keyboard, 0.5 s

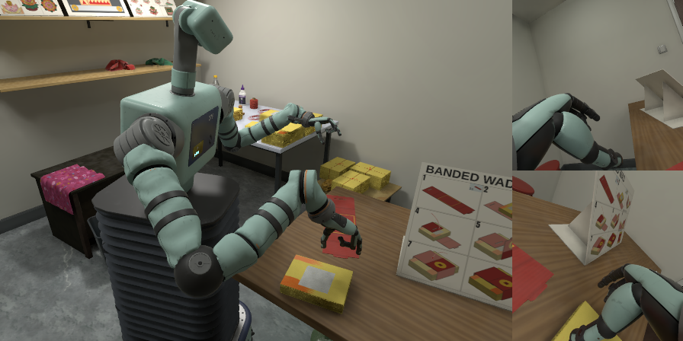R 214 513 649, 5 99 12, 95 -1 -30, 48, tips 13 -2 104, 13 81 105, 5 37 62. L 292 413 1191, 35 65 -67, -82 56 12, 38, tips 13 -5 106, 13 -73 107, 5 -37 62. Base. Camera 602, 0 42 91, 100 -1 0

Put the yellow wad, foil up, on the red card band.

R> a19 r1 s34 i3 e2 l1 x1 L> d45 f20 s107 i3 e9 l3 z10 thumb 0 11 -2 index 0 -13 -2 middle 0 0 2
